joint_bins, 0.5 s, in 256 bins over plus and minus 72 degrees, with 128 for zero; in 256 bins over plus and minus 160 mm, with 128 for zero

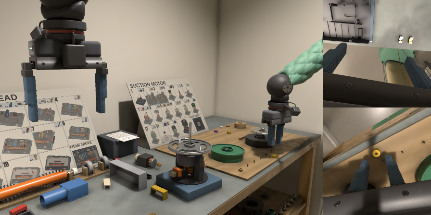R joints 77 66 -125 121 56 -55 -106, 494 -371 891, 0 0 -100, 12 99 0, 32. L joints 50 85 -72 138 71 -77 54, 457 406 1107, 0 0 -100, 0 -100 0, 110. Torso joints 930. Base. Camera -29 580 1204, 77 -61 -18, -62 -79 1

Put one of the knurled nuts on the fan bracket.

119 126 133 123 125 130 128 74 128 128 128 128 128 128 128 255 129 128 128 128
